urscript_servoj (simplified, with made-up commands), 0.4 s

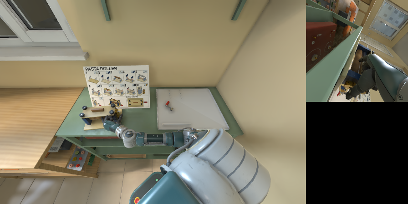R joints 10 30 -49 109 -49 -41 -2, 548 -65 49, 88 -42 -22, 44 89 6, 74, tips 15 -12 123, 15 109 122, 6 44 75, -10 40 66, -21 39 59. Torso joints 722. Base. Head -39 50. Camera 109 -51 619, 50 -40 -77, -63 -78 0
servoj([0.1720, 0.5211, -0.8518, 1.9007, -0.8494, -0.7075, -0.0333])
rq_move(60)
set_thumb([0.015, -0.012, 0.123])
set_index([0.015, 0.109, 0.122])
set_middle([0.006, 0.044, 0.075])
set_ring([-0.010, 0.040, 0.066])
set_little([-0.021, 0.039, 0.059])
set_torso([0.722])
set_base([0.000, 0.000, 0.0000])
set_head([-0.6801, 0.8744])

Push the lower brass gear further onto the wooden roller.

servoj([0.1766, 0.5198, -0.8419, 1.8968, -0.8452, -0.7202, -0.0355])
rq_move(67)
set_thumb([0.015, -0.012, 0.124])
set_index([0.015, 0.104, 0.124])
set_middle([0.006, 0.044, 0.074])
set_little([-0.021, 0.039, 0.060])
set_base([0.000, 0.000, 0.0006])
